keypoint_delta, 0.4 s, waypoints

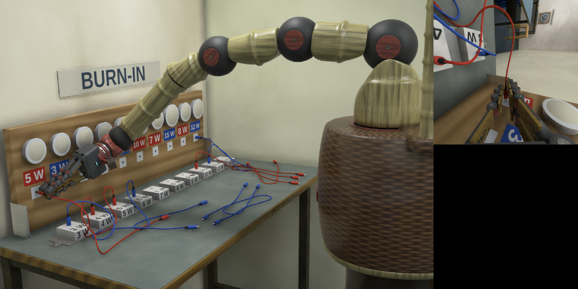R -473 418 1327, -61 37 -70, -15 -92 -36, 10. Base. Camera 1309, -1 22 98, 100 3 0

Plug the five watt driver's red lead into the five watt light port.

R493498506495490498498509505 B500500500
